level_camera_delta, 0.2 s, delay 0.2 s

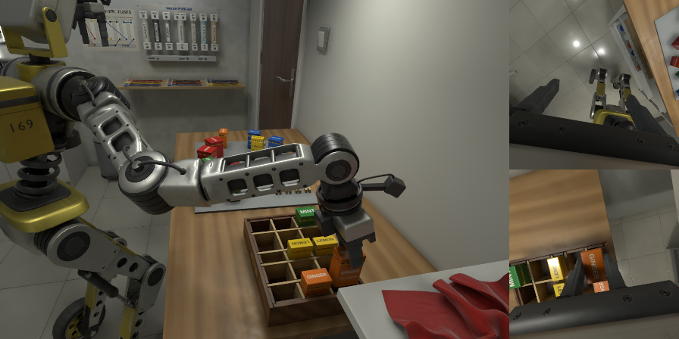R 191 374 390, 33 94 7, 21 0 -98, 31. L -569 96 1117, 0 100 0, 84 0 -55, 110. Base. Camera 507, 2 47 88, 100 -4 0

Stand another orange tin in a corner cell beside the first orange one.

R500547500500500500469 L500500500 B500500500
